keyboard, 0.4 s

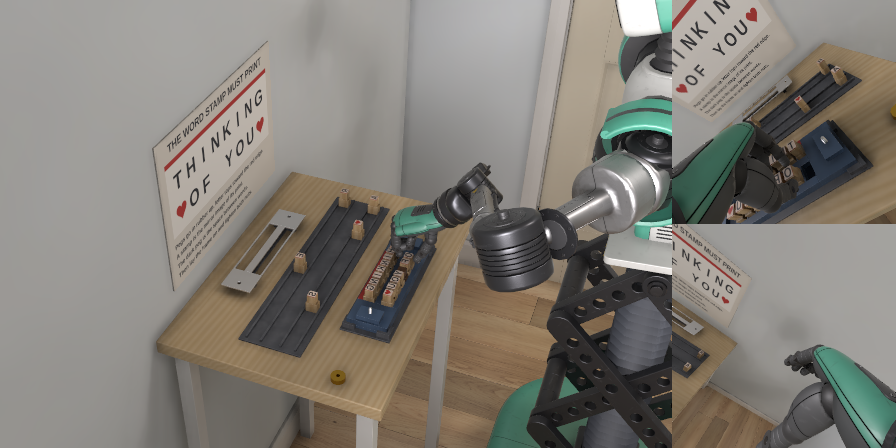R 243 661 1635, 0 100 0, -93 0 38, 96, tips 15 -12 123, 21 106 124, 4 106 125, -13 107 122, -28 104 102. L 136 1047 1294, -9 100 3, 92 10 -38, 8, tips 15 -30 124, 16 -64 125, 7 -42 67, -10 -41 59, -22 -41 54. Base. Camera 1939, 0 60 80, 100 0 0

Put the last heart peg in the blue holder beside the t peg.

L> a19 r22 w23 j1 z2 thumb 0 1 0 middle 0 0 2 ring 0 0 3 little 0 0 2
